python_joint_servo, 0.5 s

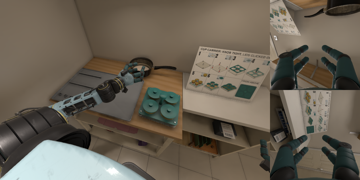R joints -49 52 26 137 -6 -18 60, 470 -334 612, 97 13 -18, 18 3 98, 37, tips 19 -27 131, 19 27 131, -19 27 131, -19 -27 131. L joints -21 54 0 136 -24 -27 -18, 516 260 663, 99 -17 -1, 17 99 0, 34, tips 19 25 131, 19 -25 131, -19 -25 131, -19 25 131. Torso joints 713. Base. Head 32 49. Camera 118 40 1011, 56 34 -75, 52 -85 0
right.servo_j([-0.863, 0.907, 0.449, 2.384, -0.111, -0.307, 1.049])
right.gripper.move(0.037)
right.move_thumb(0.019, -0.027, 0.131)
right.move_index(0.019, 0.027, 0.131)
right.move_middle(-0.019, 0.027, 0.131)
right.move_ring(-0.019, -0.027, 0.131)
left.servo_j([-0.368, 0.944, -0.003, 2.367, -0.420, -0.473, -0.315])
left.gripper.move(0.034)
left.move_thumb(0.019, 0.025, 0.131)
left.move_index(0.019, -0.025, 0.131)
left.move_middle(-0.019, -0.025, 0.131)
left.move_ring(-0.019, 0.025, 0.131)
torso.move(0.713)
base.move(0.000, 0.000, 0.000)
head.move(0.550, 0.851)

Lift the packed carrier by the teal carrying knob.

right.servo_j([-0.584, 0.686, -0.057, 2.397, -0.371, -0.362, 0.902])
right.gripper.move(0.038)
right.move_index(0.019, 0.026, 0.131)
right.move_middle(-0.019, 0.026, 0.131)
right.move_ring(-0.019, -0.026, 0.131)
left.servo_j([-0.369, 0.944, -0.002, 2.367, -0.421, -0.471, -0.315])
left.move_index(0.019, -0.026, 0.131)
left.move_middle(-0.019, -0.026, 0.131)
